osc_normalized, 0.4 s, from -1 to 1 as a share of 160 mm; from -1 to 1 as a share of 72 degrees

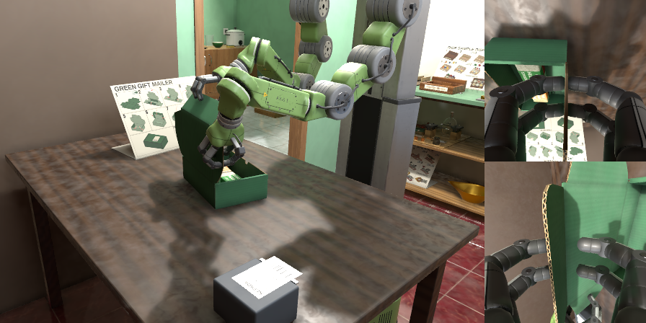R 563 -64 273, 80 1 -60, -60 -1 -80, 27, tips 18 -22 131, 18 21 130, -18 21 131, -18 -21 130. L 591 135 157, -2 -47 -88, 100 1 -2, 0, tips 19 7 130, 18 -6 130, -18 -6 130, -18 8 130. Base. Camera 1003 1071 544, -43 -83 -35, -89 45 2

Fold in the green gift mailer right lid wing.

[-0.121, -0.311, 0.144, 0.056, 0.068, -0.159, 0.57, 0.000, 0.000, 0.000, 0.000, 0.000, 0.000, 0.000, 0.000, 0.000, 0.000, 0.000, 0.000, 0.000, 0.000, 0.000, 0.000, 0.000, 0.000, 1.00, 0.000, 0.000, 0.000, 0.000, 0.000, 0.000, 0.000, 0.000, 0.000, 0.000, 0.000, 0.000, 0.000, 0.000, 0.000]
